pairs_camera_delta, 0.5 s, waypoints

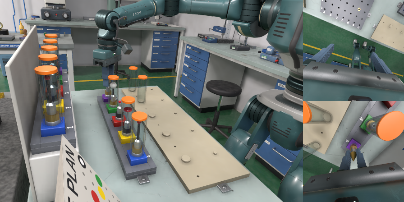R -156 -68 760, -8 90 42, -35 37 -86, 17. L 333 -37 272, -8 90 42, -51 -40 76, 110. Base. Camera 1213, 8 -90 -42

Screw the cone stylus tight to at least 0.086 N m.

R: position x=+0 y=+9 z=+4 rotation rx=-4.8 ry=+55.6 rz=+26.0 grip=-8 | L: position x=-1 y=+0 z=+0
